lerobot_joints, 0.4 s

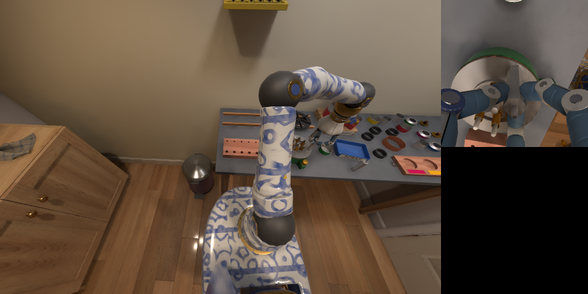R joints -6 44 -74 100 45 71 123, 390 -315 125, 1 -1 -100, -92 38 -1, 12, tips 0 -14 145, 12 7 144, -12 8 144. Torso joints 536. Base. Camera 11 147 670, 56 -3 -83, -5 -100 0
{"j1.pos": -6.2, "j2.pos": 44.1, "j3.pos": -74.1, "j4.pos": 100.0, "j5.pos": 45.3, "j6.pos": 71.3, "j7.pos": 123.0, "grip.pos": 9, "thumb_x.pos": 0.0, "thumb_y.pos": -13.7, "thumb_z.pos": 144.8, "index_x.pos": 12.4, "index_y.pos": 7.1, "index_z.pos": 144.3, "middle_x.pos": -11.6, "middle_y.pos": 8.2, "middle_z.pos": 144.4, "t1.pos": 536.1, "forward.pos": 0.0, "left.pos": 0.0, "turn_left.pos": 0.0}

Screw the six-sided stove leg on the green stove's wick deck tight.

{"j1.pos": -7.6, "j2.pos": 49.0, "j3.pos": -79.2, "j4.pos": 99.9, "j5.pos": 50.3, "j6.pos": 75.2, "j7.pos": 147.1, "grip.pos": 18, "thumb_x.pos": 0.0, "thumb_y.pos": 14.2, "thumb_z.pos": 125.8, "index_x.pos": -20.9, "index_y.pos": -11.8, "index_z.pos": 115.5, "middle_x.pos": 20.5, "middle_y.pos": -13.1, "middle_z.pos": 115.0, "t1.pos": 536.3, "forward.pos": -0.1, "left.pos": 0.2, "turn_left.pos": 0.0}
